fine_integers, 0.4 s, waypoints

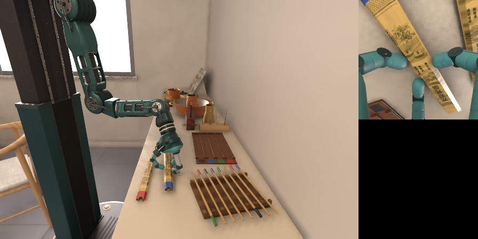R 438 -55 14, 0 0 -100, -74 68 0, 37, tips 0 -26 136, 25 15 136, -22 13 135. Base. Camera 613 -666 460, -21 91 -35, 97 23 1
43812,-5481,1376,-12650,28743,14,3679,0,-2560,13567,2512,1450,13618,-2207,1274,13496,0,0,0

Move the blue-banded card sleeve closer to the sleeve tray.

44404,3375,3362,-10803,29476,-20,2183,0,-2404,13501,1943,1168,13401,-1959,1120,13374,0,0,0
